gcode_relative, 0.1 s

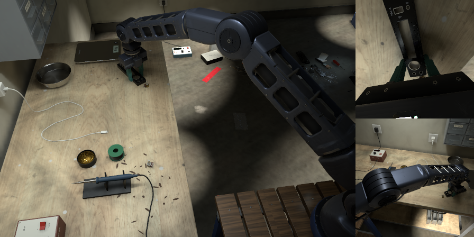R 898 509 17, 0 0 -100, 51 -86 0, 46. Camera -109 461 823, 67 -9 -74, -14 -99 0

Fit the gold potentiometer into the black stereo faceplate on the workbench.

G91 G1 X-3.2 Y-0.7 Z11.2 A0.0 B0.0 C0.0 S35.1
